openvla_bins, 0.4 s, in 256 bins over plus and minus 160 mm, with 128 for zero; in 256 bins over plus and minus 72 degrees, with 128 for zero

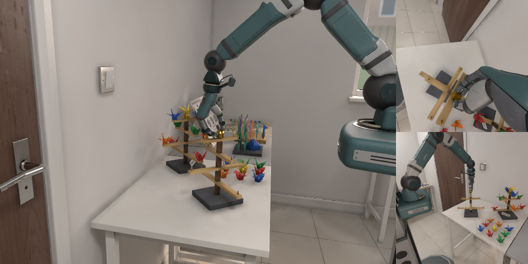R 70 -6 1066, 49 78 40, -82 56 -10, 17, tips 14 30 125, 23 61 124, 6 64 126. Base. Camera 506, 3 -97 -23

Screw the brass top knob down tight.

129 126 133 119 211 152 4 128 128 128 128 128 128 128 128 128 128 128 128
